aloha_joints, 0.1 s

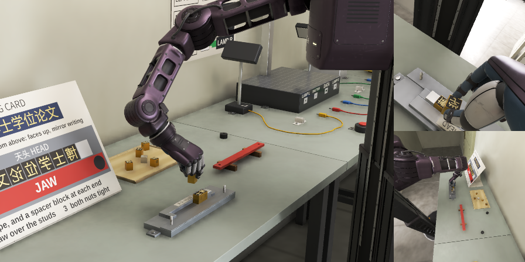R joints 74 8 -124 62 129 -76 -104, 374 -41 884, -17 -31 -94, -88 48 0, 7, tips 13 25 104, 14 51 106, 6 38 52, -8 36 47, -18 35 43. Torso joints 803. Base. Camera 489 1350 1448, -8 -95 -31, -100 8 3
[1.289, 0.135, -2.171, 1.081, 2.254, -1.332, -1.809, 0.08, 0.013, 0.025, 0.104, 0.014, 0.051, 0.106, 0.006, 0.038, 0.052, -0.008, 0.036, 0.047, -0.018, 0.035, 0.043, 0.803, 0.000, 0.000, 0.000]

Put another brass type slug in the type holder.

[1.242, 0.124, -2.131, 1.026, 2.288, -1.280, -1.731, 0.00, 0.016, 0.037, 0.100, 0.015, 0.039, 0.102, 0.006, 0.038, 0.052, -0.008, 0.035, 0.047, -0.018, 0.035, 0.043, 0.803, 0.000, 0.000, 0.000]
